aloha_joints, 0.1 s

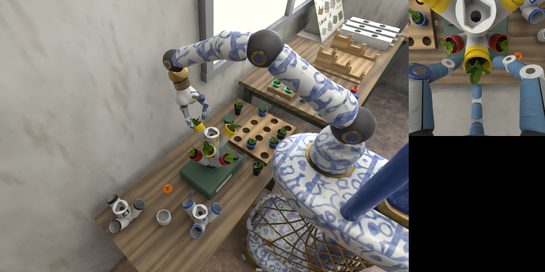R joints -18 52 -5 65 10 82 -47, 547 158 300, -34 2 -94, 49 85 -16, 55, tips 0 -36 146, 31 18 147, -31 18 146. Torso joints 575. Base. Camera 72 613 980, 44 -47 -77, -75 -66 -3
[-0.308, 0.912, -0.085, 1.138, 0.166, 1.429, -0.828, 0.39, 0.000, -0.036, 0.146, 0.031, 0.018, 0.147, -0.031, 0.018, 0.146, 0.575, 0.000, 0.000, 0.000]

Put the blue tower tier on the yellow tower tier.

[-0.304, 0.912, -0.082, 1.069, 0.162, 1.493, -0.826, 0.45, 0.000, -0.042, 0.146, 0.036, 0.021, 0.147, -0.036, 0.021, 0.146, 0.575, 0.000, 0.000, 0.000]
